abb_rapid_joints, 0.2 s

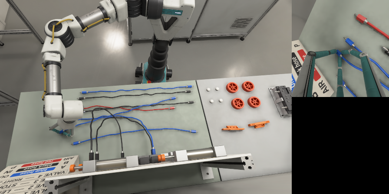R joints 95 57 -94 72 -118 83 87, 670 -529 13, 18 -46 -87, -30 82 -49, 16, tips 0 -21 200, 10 3 199, -10 4 199. Torso joints 291. Base. Camera 797 -125 904, -38 3 -93, -6 100 6
MoveAbsJ [94.6,56.9,-94.0,71.5,-118.3,83.3,87.2], vmax, fine, tool0;
g_MoveTo 15.6;
Set_thumb [0.0,-21.0,199.7];
Set_index [9.9,3.3,199.1];
Set_middle [-10.4,3.8,199.0];
Set_torso [291.4];
Set_base [0.0,0.0,0.0];

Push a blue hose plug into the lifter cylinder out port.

MoveAbsJ [94.8,55.6,-98.0,75.7,-125.8,83.8,94.8], vmax, fine, tool0;
g_MoveTo 0.0;
Set_thumb [0.0,-9.0,196.7];
Set_index [-1.1,0.3,196.1];
Set_middle [-0.4,0.8,196.0];
Set_base [-0.1,-0.1,0.0];
